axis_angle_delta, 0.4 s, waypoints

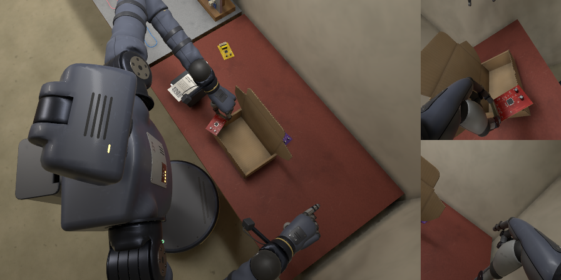R 494 -186 244, 37 20 -91, 80 42 42, 72, tips 15 -12 123, 15 105 124, 6 44 75, -10 40 66, -21 39 60. L 323 234 126, 0 -2 -100, -71 71 -1, 16, tips 15 -25 124, 15 -68 125, 6 -45 62, -10 -42 56, -22 -42 51. Base. Camera 251 -186 1115, 1 31 -95, 99 -15 -4

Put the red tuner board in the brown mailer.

right position: 0.0 0.0 0.0; gripper: 7.2; thumb: 0.0 0.0 0.0; index: 0.0 0.0 0.1; middle: 0.0 0.0 0.0; ring: 0.0 0.0 0.0; little: 0.1 0.0 0.0
left position: 9.2 -10.0 1.6; rotation: 0.35 -0.55 -0.76 25.5; gripper: 0.1; thumb: 0.3 -2.6 -0.9; index: 0.4 2.7 -1.0; middle: 0.0 0.0 0.0; ring: 0.0 0.0 0.0; little: 0.1 0.0 0.0
base: 0.0 0.0 0.0
